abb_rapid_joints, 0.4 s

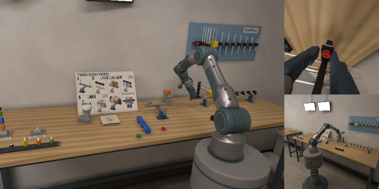R joints 31 47 72 -37 63 103, 547 -469 99, -23 -48 -85, 89 -45 0, 36. Torso joints 164. Base. Camera -312 943 631, 67 -67 -33, -69 -72 5
MoveAbsJ [31.4,46.7,72.3,-36.7,62.9,103.1], vmax, fine, tool0;
g_MoveTo 36.5;
Set_torso [163.9];
Set_base [0.0,0.0,0.0];

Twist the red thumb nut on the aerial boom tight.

MoveAbsJ [31.3,46.8,72.3,-36.6,63.2,103.5], vmax, fine, tool0;
g_MoveTo 14.0;
